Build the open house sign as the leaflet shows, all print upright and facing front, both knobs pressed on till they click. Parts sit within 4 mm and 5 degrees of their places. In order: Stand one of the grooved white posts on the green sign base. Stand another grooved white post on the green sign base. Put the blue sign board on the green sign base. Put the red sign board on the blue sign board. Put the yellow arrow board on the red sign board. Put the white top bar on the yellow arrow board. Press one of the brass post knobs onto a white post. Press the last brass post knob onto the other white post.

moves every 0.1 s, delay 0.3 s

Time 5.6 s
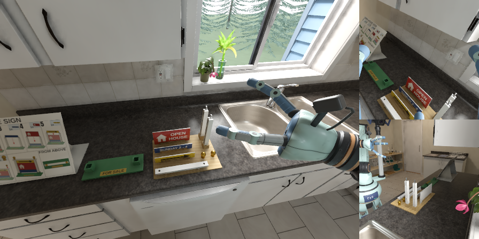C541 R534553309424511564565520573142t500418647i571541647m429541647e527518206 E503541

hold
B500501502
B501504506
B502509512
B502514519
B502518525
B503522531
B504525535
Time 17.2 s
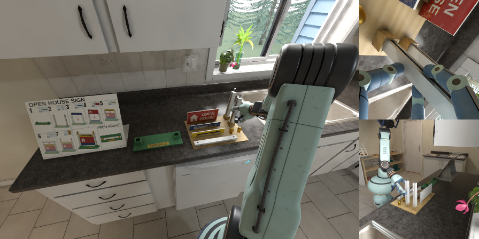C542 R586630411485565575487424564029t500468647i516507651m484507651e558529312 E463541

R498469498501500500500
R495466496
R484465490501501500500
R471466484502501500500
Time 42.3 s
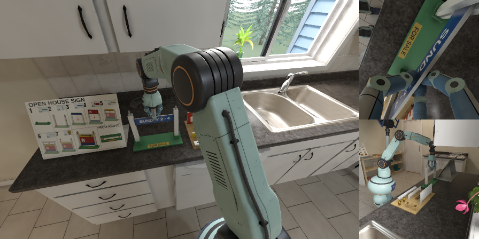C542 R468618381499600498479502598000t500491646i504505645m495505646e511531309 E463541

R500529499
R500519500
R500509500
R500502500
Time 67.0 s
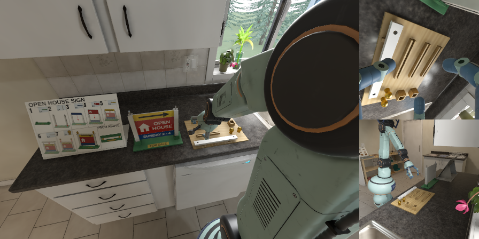C542 R532624373498585553490447584074t500455646i539523646m462523647e534513272 E463541

R529517510483496499500
R525520510483496501500
R520522509483497501500
R513524506484498500500
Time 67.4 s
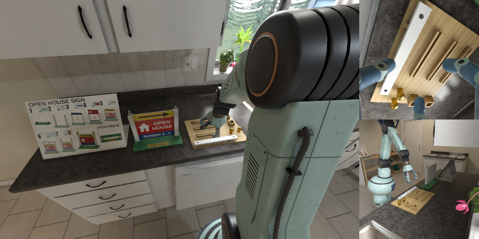C542 R544631377501596529484471594074t500455646i539523646m462523647e535516288 E463541

R507524504485499498500
R503515502491500498500
R500505500
hold
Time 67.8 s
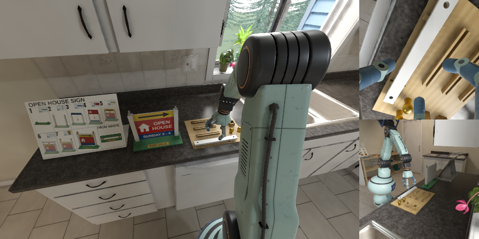C542 R552641379499600504480496598074t500455646i539523646m462523647e539524307 E463541

hold
R500507501t500505500i496497500m504497500
R500515501
R500518500t500505500m504497500
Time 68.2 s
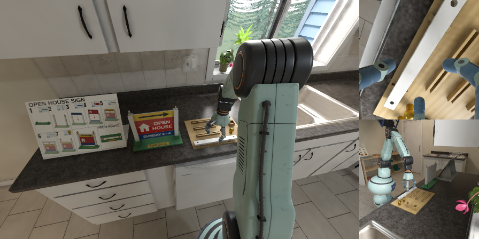C542 R552644380500600499480501598074t500455646i539523646m462523647e540527313 E463541

R500518500t500505500i496498500m505497500
R500516500500500500500t500505500i496498500m505497500
R500514499t500505500i496498500m505497500
R500508500t500505500i496498500m505497500
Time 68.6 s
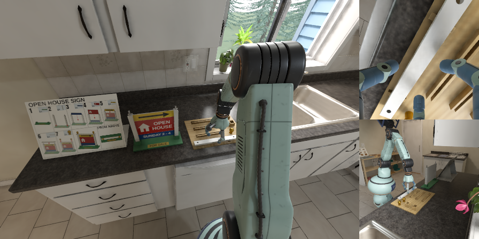C542 R552650380500600499480501598065t500460646i535520646m465520647e540529315 E463541

Rt500505500i496498500m505497500
Rt500505500i496498500m505497500
Rt500505500i496498500m505497500
Rt500505500i496498500m505497500
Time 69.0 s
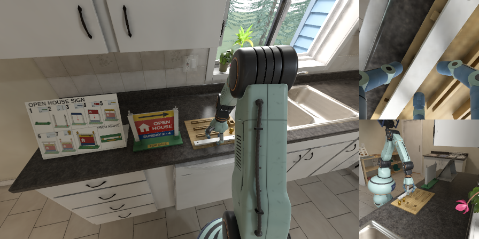C542 R552655380500600499480501598052t500466646i531518646m471516647e540532318 E463541

Rt500505500i496498500m505497500
Rt500505500i496498500m505497500
Rt500499500i496498500m505497500
Ri496498500m501499499
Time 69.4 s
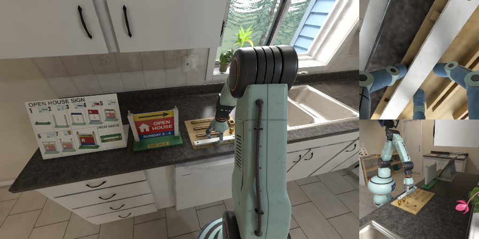C542 R552655380500600499480501598041t500472646i526515646m477513647e540532318 E463541

Ri496497500
Ri496497500
Ri496497500
Ri496497500
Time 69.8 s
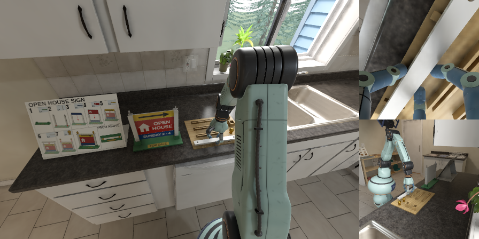C542 R552655380500600499480501598035t500472647i522513646m480512647e540532318 E463541

Ri496497500
Ri495497500
Ri495496500
Ri495496499
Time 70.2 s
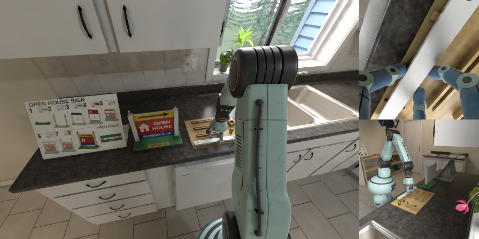C542 R552655380500600499480501598033t500471647i518511647m480512646e540532318 E463541

Ri494495499
Rt500505499i495496497m504498499
Rt500511496i489492493m511493495
Rt500517493i484488488m517490491
